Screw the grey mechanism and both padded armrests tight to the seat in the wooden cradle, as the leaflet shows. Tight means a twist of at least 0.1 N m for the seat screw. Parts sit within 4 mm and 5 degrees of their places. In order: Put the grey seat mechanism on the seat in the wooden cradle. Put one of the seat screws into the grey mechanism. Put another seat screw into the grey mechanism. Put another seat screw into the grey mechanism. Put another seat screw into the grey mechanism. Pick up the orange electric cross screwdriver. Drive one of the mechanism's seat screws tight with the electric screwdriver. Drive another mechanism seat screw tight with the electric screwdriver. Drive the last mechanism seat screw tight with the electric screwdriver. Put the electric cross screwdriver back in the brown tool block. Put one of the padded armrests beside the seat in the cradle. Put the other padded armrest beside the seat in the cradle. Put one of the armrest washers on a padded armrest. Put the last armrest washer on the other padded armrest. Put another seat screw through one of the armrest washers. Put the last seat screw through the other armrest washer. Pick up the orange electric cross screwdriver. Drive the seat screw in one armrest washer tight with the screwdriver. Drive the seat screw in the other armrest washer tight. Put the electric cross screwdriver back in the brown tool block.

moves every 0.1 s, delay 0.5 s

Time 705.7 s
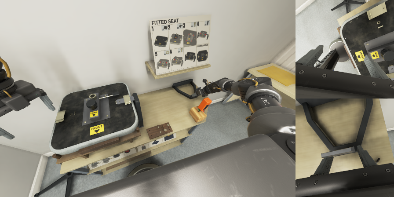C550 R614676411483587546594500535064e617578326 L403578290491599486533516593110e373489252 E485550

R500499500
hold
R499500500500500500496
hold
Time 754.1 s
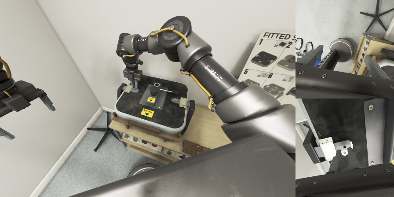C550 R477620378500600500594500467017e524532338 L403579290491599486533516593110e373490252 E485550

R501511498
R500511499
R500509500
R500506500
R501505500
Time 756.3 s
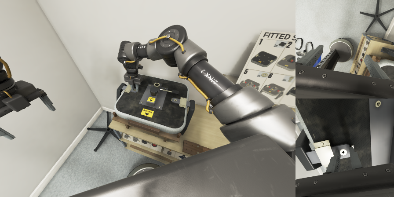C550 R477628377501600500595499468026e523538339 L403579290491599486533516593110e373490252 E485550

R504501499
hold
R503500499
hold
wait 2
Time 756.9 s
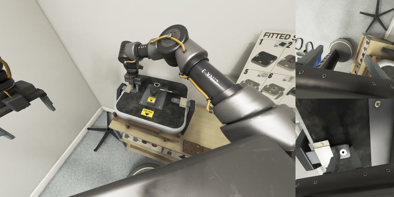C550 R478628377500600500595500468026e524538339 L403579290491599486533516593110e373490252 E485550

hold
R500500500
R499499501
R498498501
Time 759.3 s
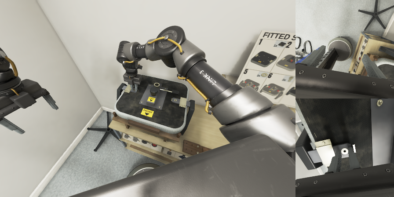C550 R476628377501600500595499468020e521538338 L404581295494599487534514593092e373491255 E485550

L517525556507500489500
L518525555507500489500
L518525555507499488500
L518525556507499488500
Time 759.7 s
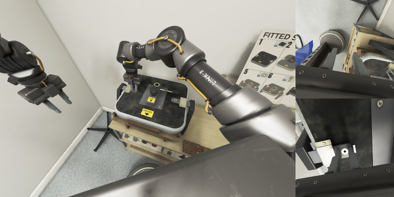C550 R476628377501600500595499468020e521538338 L411591315508599494534503594034e372500267 E485550

L517525556507499488500
L518525556507500489500
L518525556507500489500
L518524556506499489500
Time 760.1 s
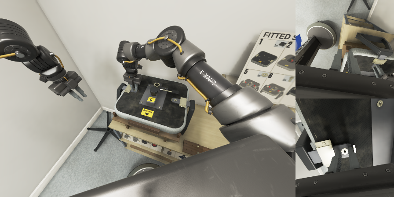C550 R476628377501600500595499468020e521538338 L417600336523597502534491594017e374512279 E485550

L517524555506499489500
L517523554507499489500
L517522549507499490500
L517521542505499491500
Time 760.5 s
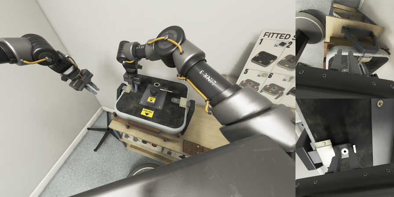C550 R476628377501600500595499468020e521538338 L424610357537592509531478593017e379525290 E485550

L518520529504500494500
L520520518
L521519509
L520516504
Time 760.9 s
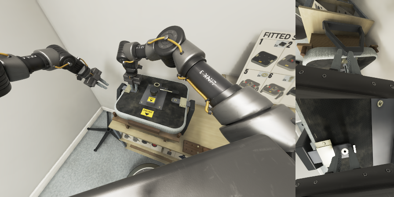C550 R476628377501600500595499468020e521538338 L431619378550585516526467591017e390539301 E485550

R502500499 L516511501
R503500499 L511506500
R503500499 L508503499
L507501498
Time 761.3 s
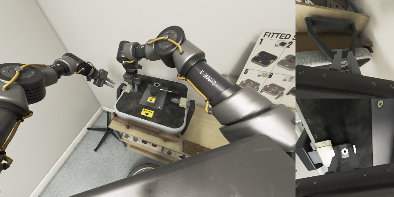C550 R476628377501600500595499468020e521538338 L438627389556580519523462590017e403552308 E485550

L507500498
L506500498500500499500
L505500498500500499500
hold
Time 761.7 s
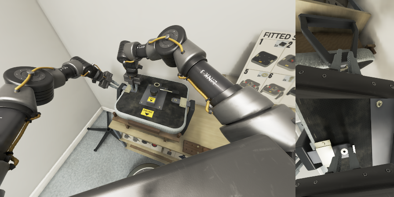C550 R477628377501600500595499468019e522538338 L444632389556580520523462590017e407556310 E485550

hold
hold
L504500499
hold
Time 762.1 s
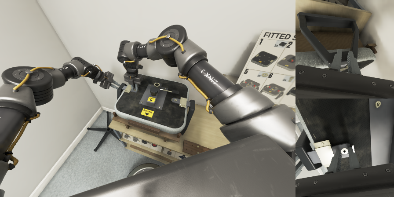C550 R477627377501600500595499468020e523538338 L445632389556580520523462590017e406556310 E485550

L505500499
L505500500
hold
hold
hold
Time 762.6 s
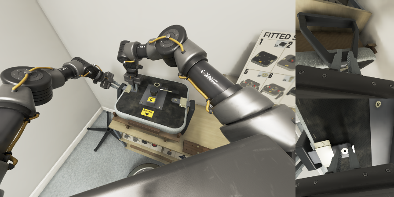C550 R477628377501600500595499468020e522538338 L446632388556580521522461590017e406556309 E485550

R501492500 L498498500
R502482499 L492496501
R507471498 L484490500
R514466494500500500506 L479484498
R526463490 L476479492499500501500
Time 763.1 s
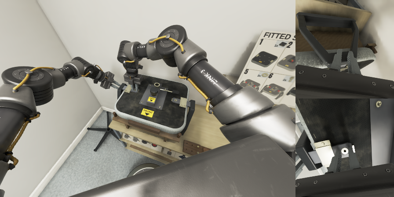C550 R477628377501600500595499468020e522538338 L446632389556580521522461590017e406556309 E485550

R537462486 L476476484499500503500
R546467483 L480476470497500506500
R550472482 L483476458496501508500
R554479480 L483476449494501510500
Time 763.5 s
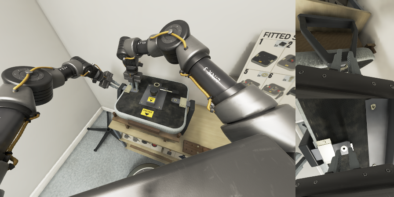C550 R478622377501600500595499468020e524533338 L443630389556580520523462590017e405555309 E485550

R555484479 L482475445494501511540
R556490478e562487495 L481475444493501511540
R556495477e560490492 L481475444493501512540
R557499477499500500500 L482475444493501512540
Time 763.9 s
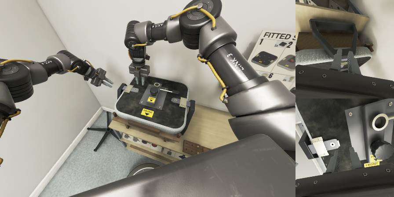C550 R491608372501600500595500468026e541521340 L434622383553582519524464590017e396546305 E485550

R558503477 L482474443493501512540
R557506478 L481474443493501511540
R557508479500500500500 L481474443493500511535e490465470
R556509480 L481475443493500512500
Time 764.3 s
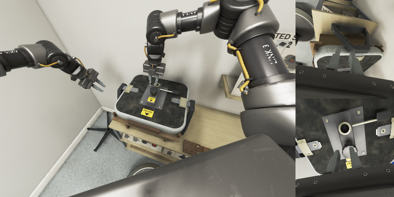C550 R511601365500600501595500468026e565514340 L427612363542590513529474592032e382530294 E485550

R556509481 L481475444493501512500
R557511482e552512475 L481474444493501512500
R557512483e551514472 L481473444493501511500
R554515482e548519471 L482474444493500511500
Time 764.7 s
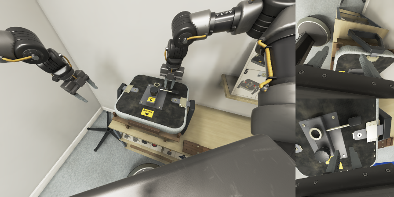C550 R531601357500600500595500468026e588514336 L421604344529596506533485593083e375516283 E485550

R552520481e545524471 L481475446493500511500
R545527479 L484478452494500510500
R538534476 L486480460495501509500
R527541472 L490486470496501507500
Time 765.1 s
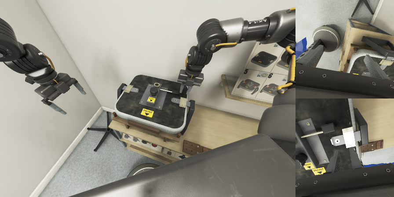C550 R555605349500600501595500468026e610518327 L413593320512599497535499594110e372504271 E485550

R517545471 L493490480497500504500
R507548469 L496495490
R501549468500501500500
R497548467 L499500500499500501500
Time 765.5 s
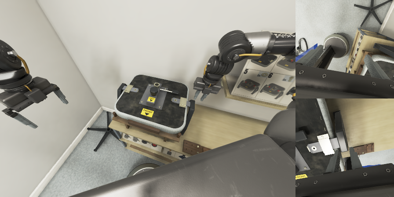C550 R575613342499600500595501468026e628527316 L406583299498599490534510593110e371496259 E485550

R496547466e501535503
R496543466e501539501 Le503497501
R497540466e500537499
R497537466e500533498
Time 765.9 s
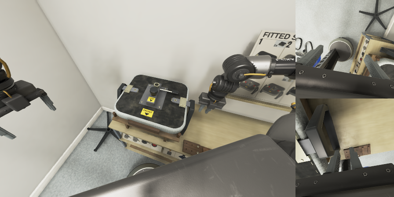C550 R583630330500600500595500468026e636539311 L403579290492599487534515593110e370492253 E485550

R497537464
R498536460
R501534459
R503529460
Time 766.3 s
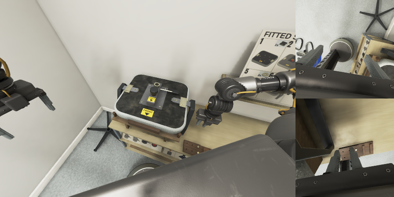C550 R582648317500600500594500467026e636551312 L403578290491599486534516593110e371491253 E485550

R504523466
R504515474e509516482
R503510481
R502505489
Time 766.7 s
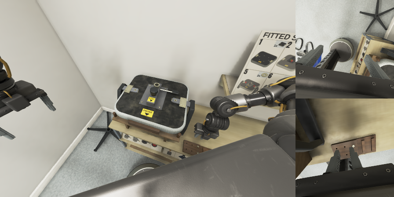C550 R581663303500600500594500467026e635565312 L403579290491599486534516593110e372491253 E485550

hold
hold
hold
hold
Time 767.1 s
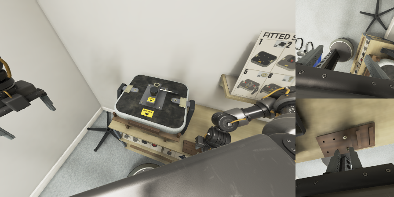C550 R582673290500600500594500467026e637574307 L403579290491599486534516593110e371491253 E485550

L500500499
R499500500
hold
hold
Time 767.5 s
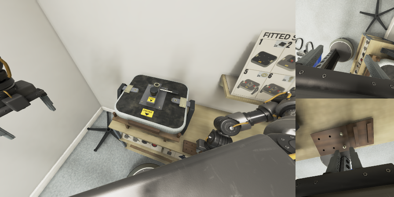C550 R583674287500600500594500467026e638575305 L403579290491599486534516593110e371491253 E485550

hold
R499508500
R499516500
R499519500
R500516500
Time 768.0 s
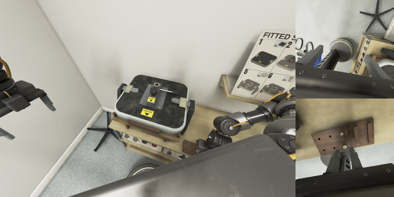C550 R583675287500600500594500467026e638575305 L403579290491599486534516593110e371491253 E485550

R500512500
R500509500
R500505499
hold
R500500500
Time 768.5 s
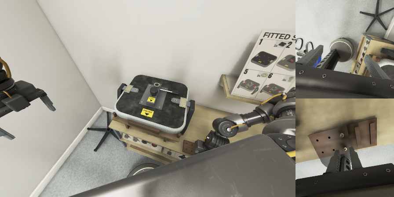C550 R582679287500600500594500467026e637578305 L403579290491599486534516593110e371491253 E485550

R500500500500500500474
hold
hold
hold
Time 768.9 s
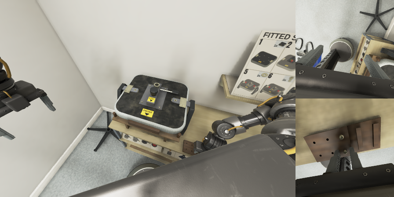C550 R582683287500600500594500467026e636580305 L403579290491599486534516593110e371491253 E485550

hold
hold
hold
hold
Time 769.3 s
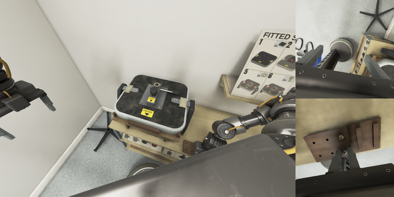C550 R583683287500600500594500467011e637580304 L403579290491599486534516593110e371491253 E485550

R500492500
R500484500
R500479502
R500478503499500500500
R500477507497500499500
R500475511495499499500
R501469519492499498500
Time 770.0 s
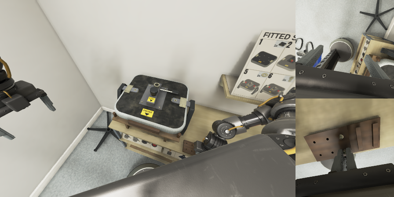C550 R582682287500600500594500467009e637580304 L403579290491599486534516593110e371491253 E485550

R502462526490499498500e494468518
R503456531488500497500e493465517
R503452533488499496500
R501448533489499496500e491466515
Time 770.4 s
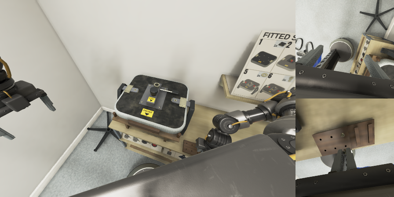C550 R582673289500600498594500467009e638575306 L403579290491599486534516593110e371491253 E485550

R499447532491499496500e487459518 Le501499500
R496447531494499496500e484453518
R494447530496499496500e482452516
R490447532499499497500e480451513
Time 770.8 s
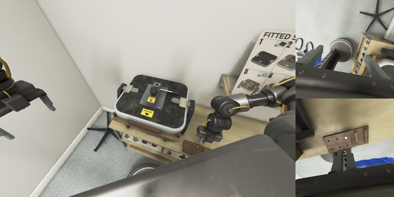C550 R583657299502599485595493468009e636564311 L403579290491599486534516593110e371491253 E485550

R487450534502500498500e479454510
R480456539506501500500e479456508
R473462542508501502500e477460508
R465472544510501503500e473468512
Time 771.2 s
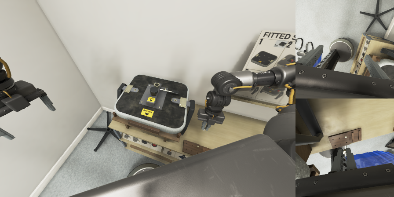C550 R583637311507597475595486471009e632548316 L403579290491599486534516593110e371491253 E485550

R459481544510500504500e469478516
R454491542509500504500
R452498541509500504500
R455503536508500504500
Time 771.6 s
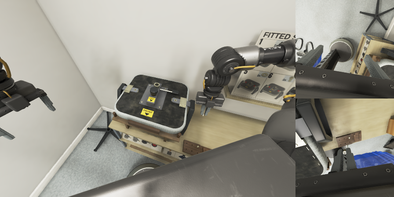C550 R577618325509598480594485470009e625530320 L403579290491599486534516593110e372491253 E485550

R462506530506500503500
R472510522505500503500
R482515514
R491517507
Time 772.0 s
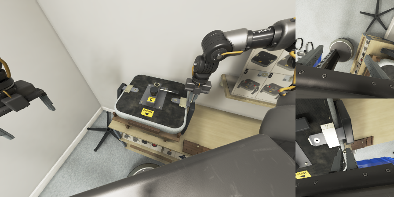C550 R561612341504600491594493468009e613520326 L403578290491599486534516593110e372491253 E485550

R497517502
R500511501
hold
hold
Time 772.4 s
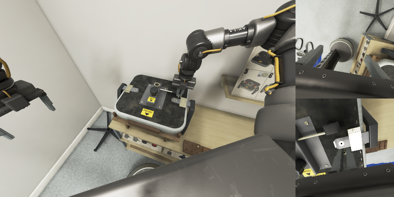C550 R547614352501600499595499468009e601521334 L403578290491599486534516593110e372491253 E485550

hold
hold
hold
R500502499501501500500
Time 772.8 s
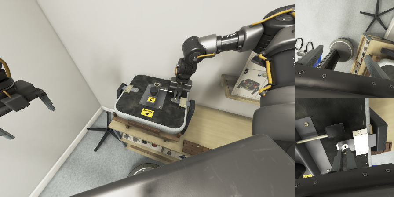C550 R545620354500600500595500468009e598525336 L403578290491599486534516593110e372491253 E485550

R501504499
R501505498
R501505499
R500506499
R500506500
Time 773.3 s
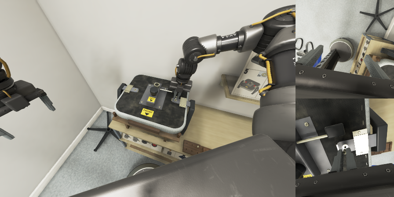C550 R546620354500600500595500468009e598525336 L403578290491599486534516593110e372491253 E485550

R500506500
R500505500
R500505500
R500505500
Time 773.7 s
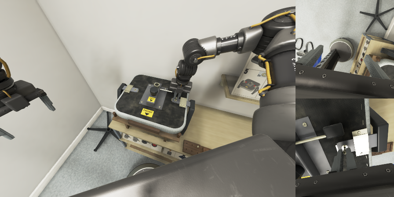C550 R546621353500600501594500467009e599526337 L403578290491599486534516593110e372491253 E485550

R500506500
R500506500
R500505501
R500505500
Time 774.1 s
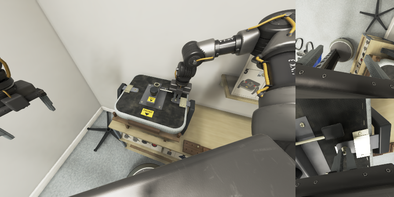C550 R546624353500600501594500467009e598528337 L403578290491599486534516593110e372491253 E485550

R500503500
hold
R500500500
hold
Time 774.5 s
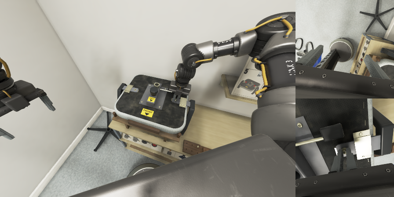C550 R546626353500600501594500467009e598529338 L403578290491599486534516593110e372491253 E485550

hold
hold
hold
hold
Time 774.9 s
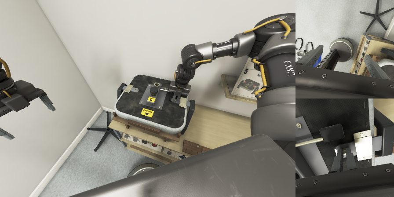C550 R546627354500600501594500467009e598530338 L403578290491599486534516593110e372491253 E485550

R500500500500500500510
hold
hold
hold
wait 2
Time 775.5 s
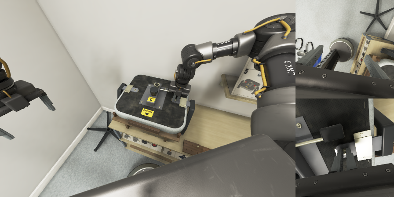C550 R546627353500600501594500467009e598530338 L403578290491599486534516593110e372491253 E485550

R500490499
R501480499
R505473498
R512473494500500500506
R525474488
R539477482
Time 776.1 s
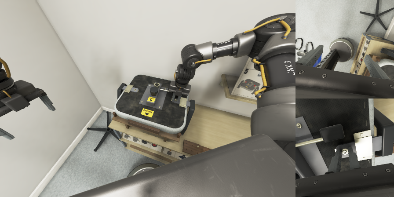C550 R546627353500600501594500467019e598530338 L403578290491599486534516593110e372491253 E485550

R549484478
R553490475e550502464
R549501474
R541511475
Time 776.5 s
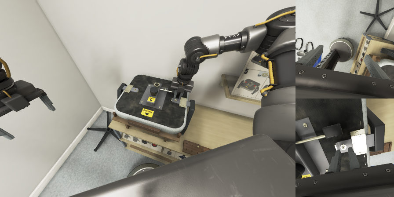C550 R548618352500600501594500467019e601525335 L403578290491599486534516593110e372491253 E485550

R532526474
R526538474
R519545475
R515548476
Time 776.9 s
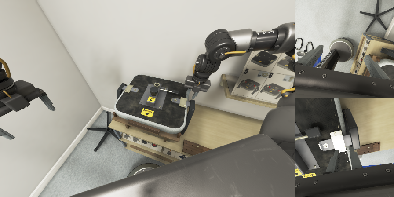C550 R565611345500600501594501467025e619524323 L403578290491599486534516593110e372491253 E485550

R510549476
R508549476
R506547476e505532497
R505544477e506535494 Le501500499
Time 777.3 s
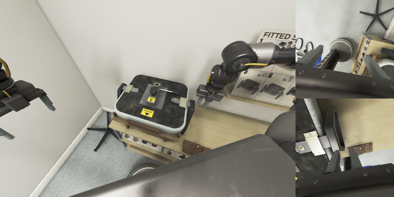C550 R578619335500600501594501467025e632533314 L403578290491599486534516593110e372491253 E485550

R504544475e506535493
R504543472e504530493
R503542465e505530491
R502540461
